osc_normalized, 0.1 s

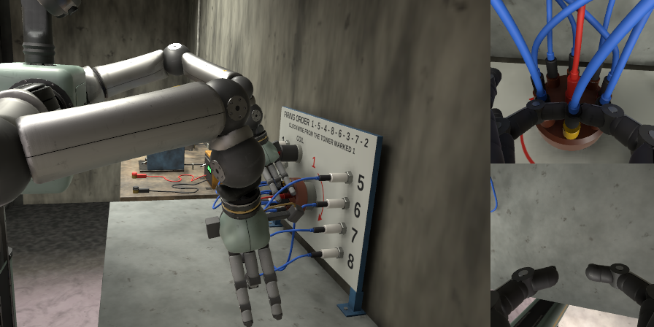R 439 -428 258, 21 34 -92, 1 -94 -35, 25, tips 0 -22 128, 23 103 129, 0 20 131, -23 101 130. L 671 79 249, 42 0 -91, 1 100 0, 7, tips 0 14 127, 23 -78 145, 0 -11 129, -23 -84 143. Base. Camera 245 -1051 602, 27 93 -23, 96 -26 6

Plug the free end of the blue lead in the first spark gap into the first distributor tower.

[0.000, 0.000, 0.000, 0.000, 0.000, 0.000, 0.60, 0.000, 0.000, 0.000, 0.000, 0.000, 0.000, 0.000, 0.000, 0.000, 0.000, 0.000, 0.000, 0.016, 0.004, -0.008, 0.000, 0.000, 0.000, 1.00, 0.000, 0.000, 0.000, 0.000, 0.000, 0.000, 0.000, 0.000, 0.000, 0.000, 0.000, 0.000, 0.000, 0.000, 0.000]
